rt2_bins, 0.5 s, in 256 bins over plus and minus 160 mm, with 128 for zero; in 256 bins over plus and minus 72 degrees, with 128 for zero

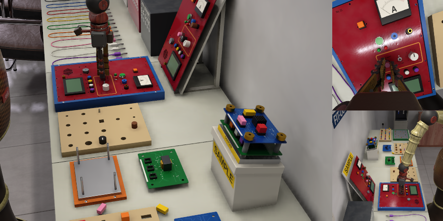R 462 323 886, 0 -1 -100, 0 -100 1, 14. Base. Camera 736 -1279 1744, -2 84 -54, 100 3 1

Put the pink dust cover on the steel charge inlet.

0 127 128 128 128 128 128 200 128 128 128
